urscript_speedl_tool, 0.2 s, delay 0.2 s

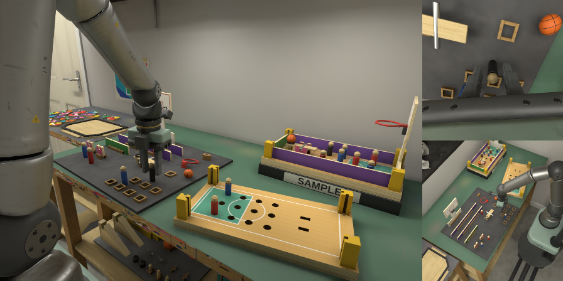R -167 324 670, 0 100 0, 93 0 -37, 32. Base. Camera 1221, 0 33 94, 100 -1 0

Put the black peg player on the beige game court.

speedl(in_tool([0.000, 0.000, 0.000, 0.00, 0.00, 0.00]), a=5)
rq_move(254)
set_base([0.000, 0.000, 0.00])
